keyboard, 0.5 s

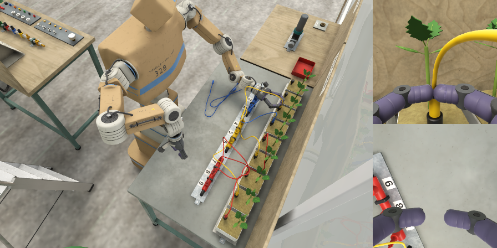R -38 1044 486, 6 100 -4, -62 7 78, 18, tips 0 -18 130, 0 17 130. L 517 1097 794, 76 -1 -65, -65 -1 -76, 0, tips 0 7 130, 0 -9 131. Base. Camera 2083, 0 85 52, 100 0 0

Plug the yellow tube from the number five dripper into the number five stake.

L> d1 r6
